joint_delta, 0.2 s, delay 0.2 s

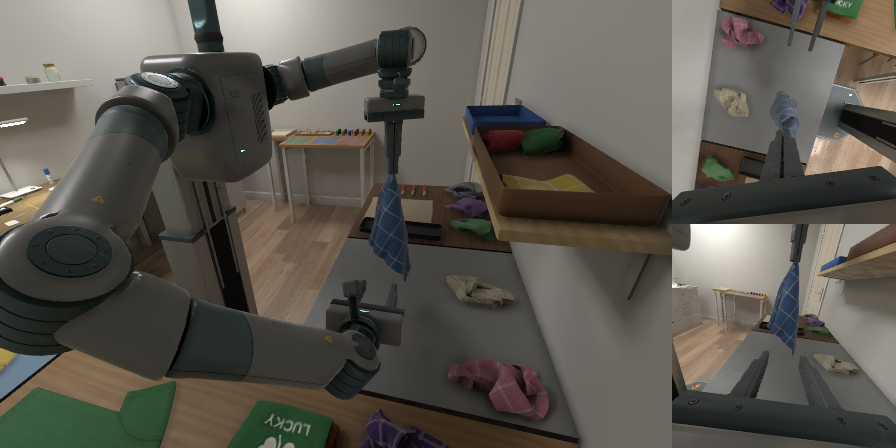R joints 63 64 -102 93 -8 52 -123, 504 -227 934, 0 97 -26, 100 0 1, 55. L joints 102 18 -92 111 -79 88 25, 499 1 1127, 0 0 -100, -92 -38 0, 2. Torso joints 793. Camera 591 -769 1377, -27 85 -46, 96 28 -5

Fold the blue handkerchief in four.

R499493502504499490504497 L510502490500508492682499
